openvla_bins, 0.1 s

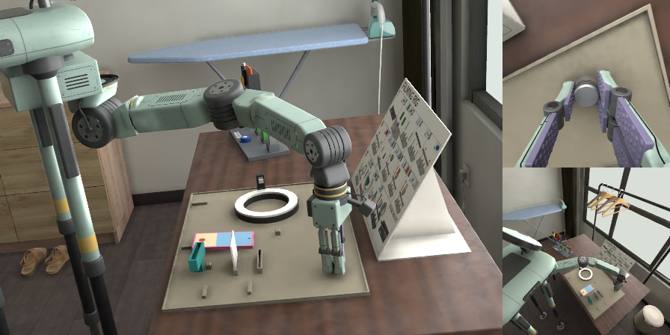R 171 186 1321, 12 92 37, -45 39 -81, 25. Base. Camera 1497, -11 -92 -38

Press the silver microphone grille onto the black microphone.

127 121 128 128 128 128 34 128 128 128
